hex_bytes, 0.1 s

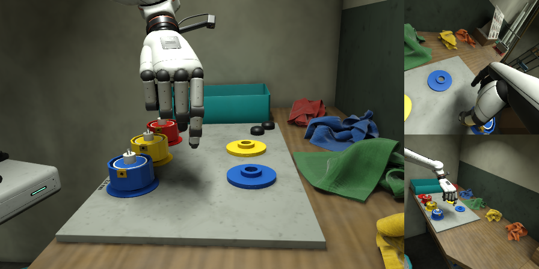R -37 177 590, 0 100 -1, 25 -1 -97, 59, tips 22 10 177, 22 119 178, 9 62 105, -14 57 94, -30 56 85. Base. Camera 1095, -2 30 95, 100 5 0

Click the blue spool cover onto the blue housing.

86D82982C800800800AC18008227F38007D279A800800800800800800800800800800800800
